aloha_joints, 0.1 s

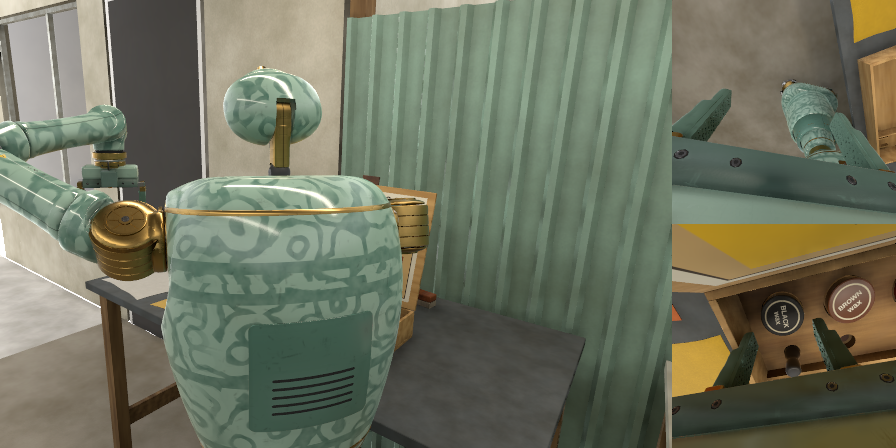R joints 84 23 -86 62 110 -100 125, 602 -183 84, 1 0 -100, -82 -57 -1, 62. L joints 136 57 -109 103 154 -122 87, 449 307 354, 0 0 -100, 0 -100 0, 110. Torso joints 319. Base. Camera -672 169 599, 91 -34 -23, -34 -94 4
[2.367, 0.988, -1.906, 1.802, 2.692, -2.121, 1.511, 1.00, 1.470, 0.409, -1.493, 1.083, 1.914, -1.740, 2.180, 0.56, 0.319, 0.000, 0.000, 0.000]

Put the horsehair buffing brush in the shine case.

[2.368, 0.987, -1.906, 1.803, 2.692, -2.121, 1.512, 1.00, 1.519, 0.461, -1.496, 1.182, 1.980, -1.812, 2.250, 0.56, 0.319, 0.000, 0.000, 0.000]
